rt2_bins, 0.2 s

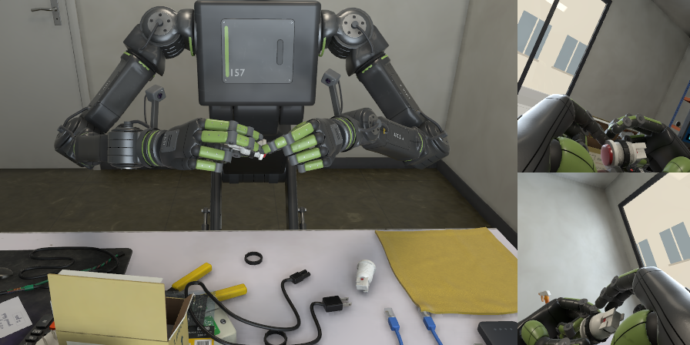R 495 -24 244, 0 98 -22, 79 14 60, 43, tips 15 18 124, 24 75 126, 7 76 126, -10 40 66, -21 39 59. L 495 2 239, 23 -94 -24, -89 -11 -43, 15, tips 15 -25 124, 15 -66 125, 7 -45 63, -10 -43 56, -22 -42 51. Camera 1144 -31 499, -91 3 -42, 3 100 1

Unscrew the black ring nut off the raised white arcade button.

0 128 128 128 128 127 128 163 128 132 128 128 123 128 128 123 128 128 128 128 128 128 128 128 128 128 128 130 126 254 128 128 128 128 128 128 128 128 128 128 128 128 128 128 128
